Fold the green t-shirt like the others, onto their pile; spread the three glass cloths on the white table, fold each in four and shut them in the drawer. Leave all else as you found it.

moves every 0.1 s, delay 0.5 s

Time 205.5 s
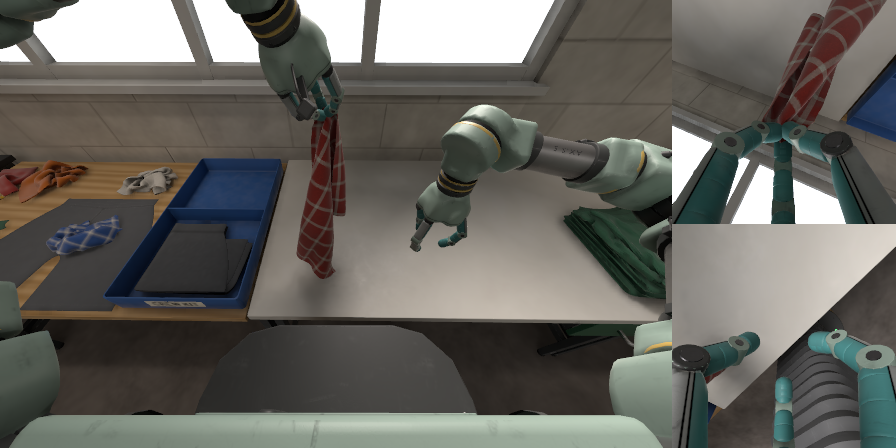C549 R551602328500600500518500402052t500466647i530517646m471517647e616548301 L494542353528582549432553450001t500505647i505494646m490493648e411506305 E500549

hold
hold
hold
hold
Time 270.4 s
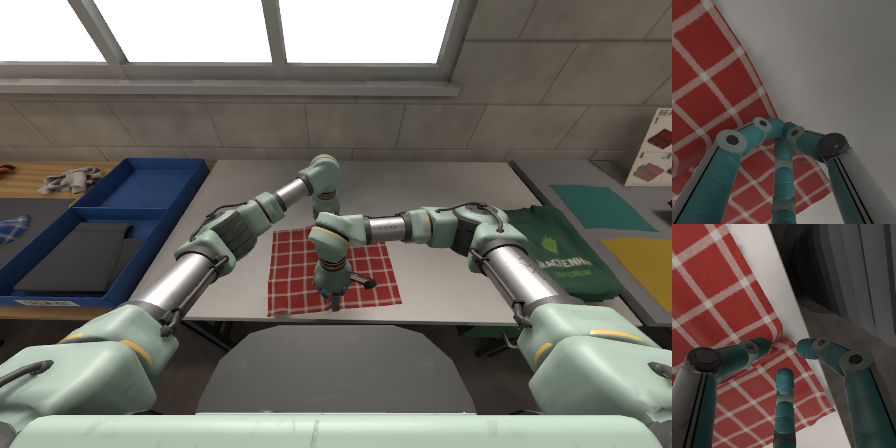C549 R498645312501599488419494441035t500474647i521513647m479513647e568584319 L491645384497597523490477597000t500504647i508497647m493496647e445589318 E500549

R500509500498500500500
R500509499
R500508499
R500508499
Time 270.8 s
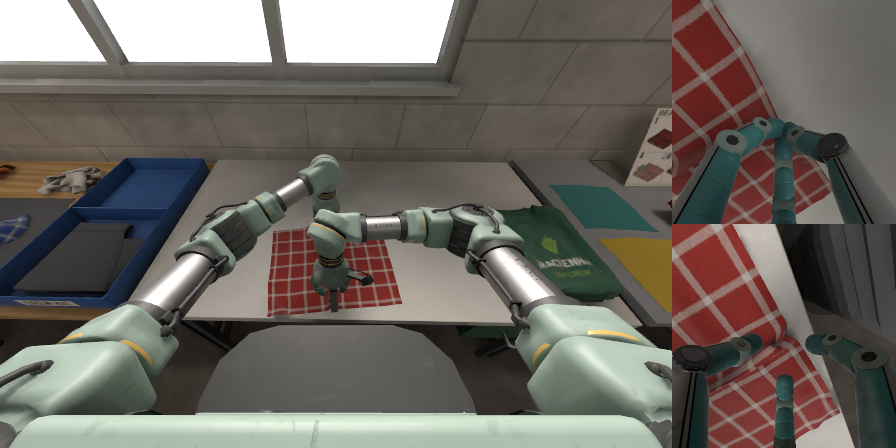C549 R497648315502599484419492442046t500469647i526516647m474516647e566585319 L491645384497597523490477597000t500504647i508497647m493496647e445589318 E500549

R500509499
R500509499
R500508499
R500506499
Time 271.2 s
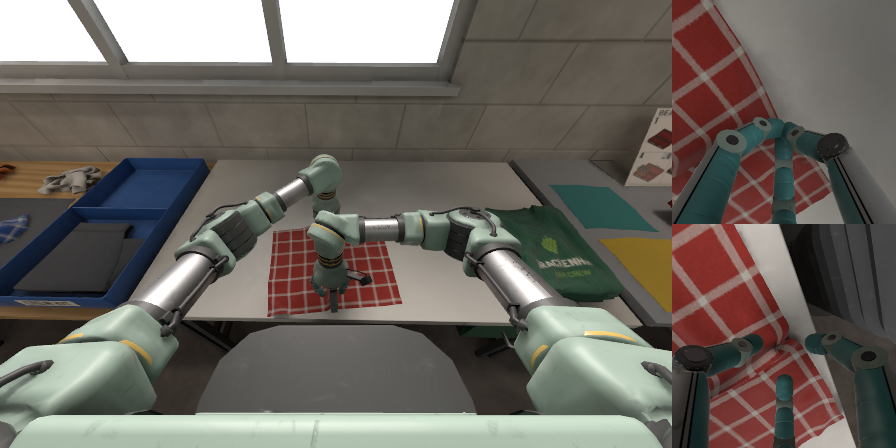C549 R497651315502598482419491442045t500470646i526515647m474516647e566587318 L491645384497597523490477597000t500504647i508497647m493496647e445589318 E500549

R500506499
R500506499
R500506499
R500505499
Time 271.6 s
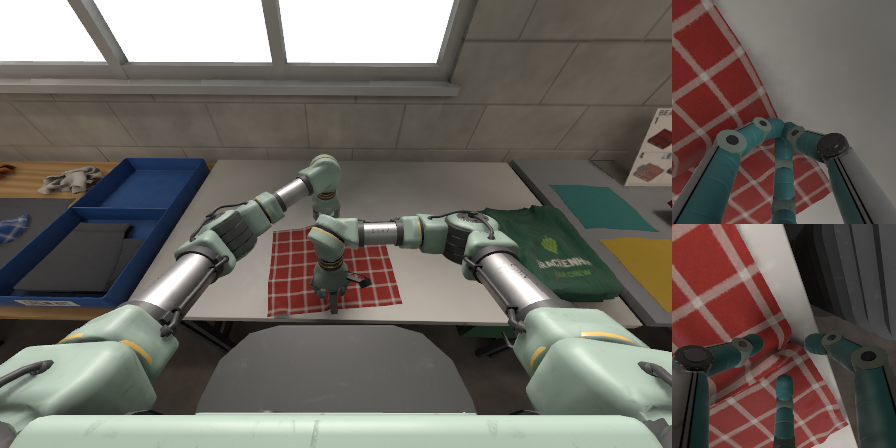C549 R497654315502598482419491442045t500470646i526515647m474516647e565588317 L491645384497597523490477597000t500504647i508497647m493496647e445589318 E500549

R500504499
hold
Rm500499500
Rm499499500
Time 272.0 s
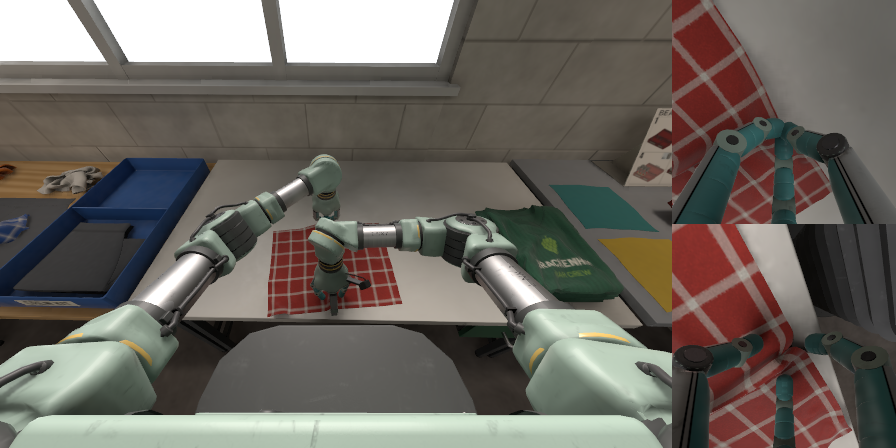C549 R497656315502598482419491442045t500470646i526515647m474516647e565590317 L491645384497597523490477597000t500504647i508497647m493496647e445589318 E500549

hold
Rt500500501
Rt500502501i497498500m502498500
Rt500504500i496498500m504497500
R500501499t500505500i496498500
R500501500500500500500t500505500i496498500m504498500
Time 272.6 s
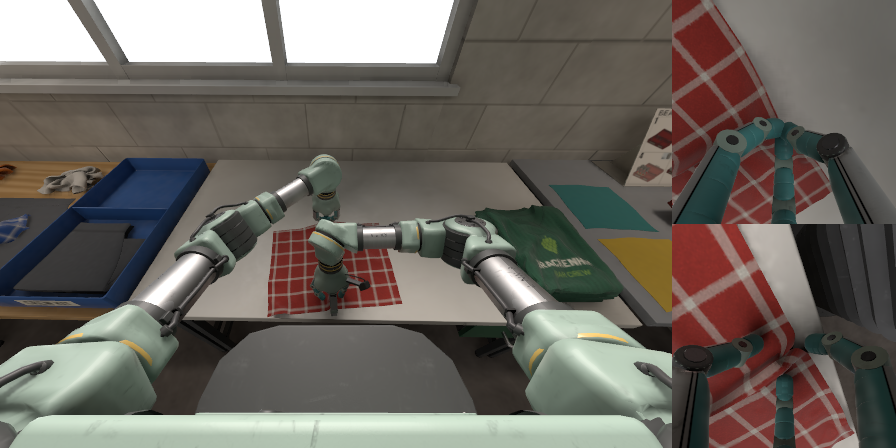C549 R497657315502598482419491442044t500470646i526515647m475515646e565591316 L491645384497597523490477597000t500504647i508497647m493496647e445589318 E500549

R500501500i496497500m504498500
R500501500t500504500i496497500m503498500
R500501501t500504501i496497500m503497501
Ri495498500m503497501
R500501501t500504501i495498500m503497501
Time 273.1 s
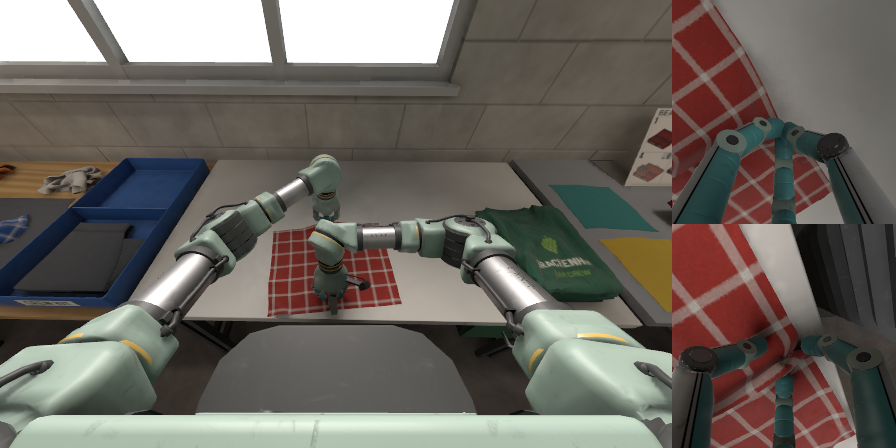C549 R497657315502598483419491442035t500475646i523513647m478513646e565591316 L491645384497597523490477597000t500504647i508497647m493496647e445589318 E500549

R500501501t500504500i495498500m504497500
R500501501t500505500i495497500m504497500
R500501501t500505500i495497500m504497500
R500501501t500504500i495497499m504497500
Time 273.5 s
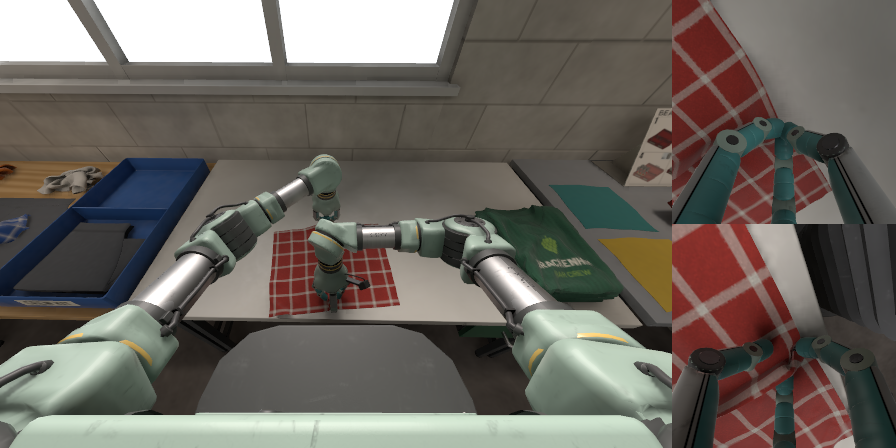C549 R497657316502598483419491442025t500481646i518510647m482511646e565591317 L491645384497597523490476597000t500504647i508497647m493496647e445589318 E500549

Rt500504500i494497499m504497500
R500501501t500504500i494497499m504497500
Rt500505500i494497499m504497500
R501501501t500505500i493496499m505497500
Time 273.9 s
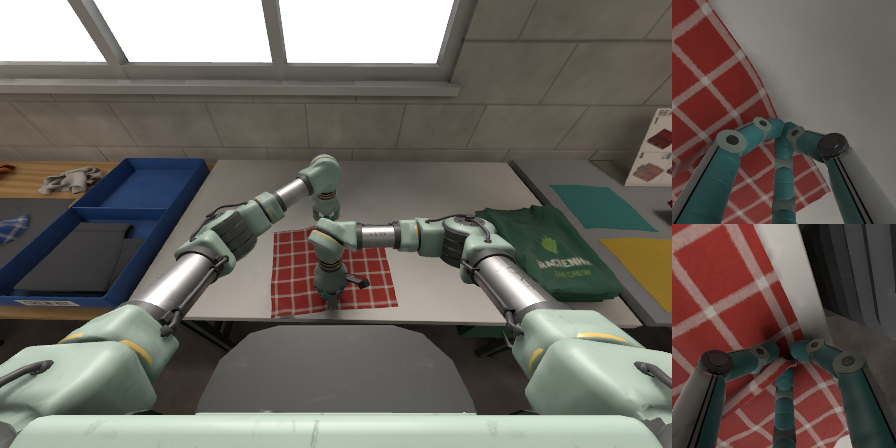C549 R497658317502598483419491442013t500487646i513508647m487508646e565591317 L491645384497597523490477597000t500504647i508497647m493496647e445589318 E500549

Rt500506500i497499499m500499500
Rt500505498i492496496m506496497
Rt500513492i481489488m517489489
R500502499t500520487i472484480m526483481
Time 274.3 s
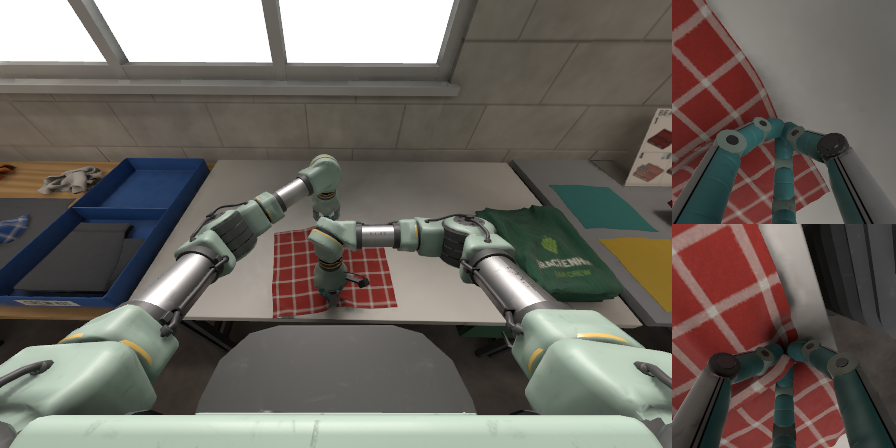C549 R497658317502598483419491442006t500491647i511506648m491506647e565590317 L491645384497597523490476597000t500504647i508497647m493496647e445589318 E500549

Rt500523485i469482476m528482477
hold
Rm528482478
hold
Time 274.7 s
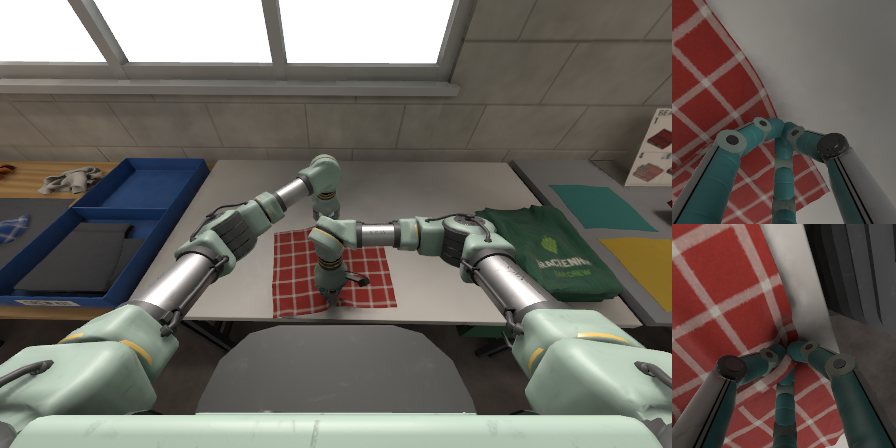C549 R497657318502598483419491442004t500493648i510506648m492507648e565590317 L491645384497597523490476597000t500504647i508497647m493496647e445589318 E500549

hold
R500497499 L499497498
R500493499 L500495498
R500485499 L500493498
R500479499t500520487i473485480m526484481 L500490499
R500474498t500514492i480489487m518488488 L500489498
R500473498t500512494i483491490m515490491 L500489498
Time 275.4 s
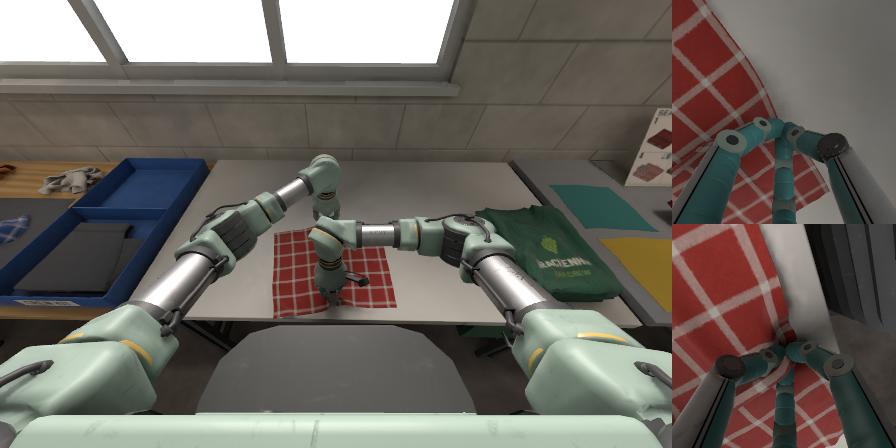C549 R497657318502598482419491442002t500493647i509505648m492506647e565590317 L491645384497597523490476597000t500504647i508497647m493496647e445589318 E500549

R500473498 L500489498
R501473498 L500489499
R500473498 L500489499
R500473499 L500490498
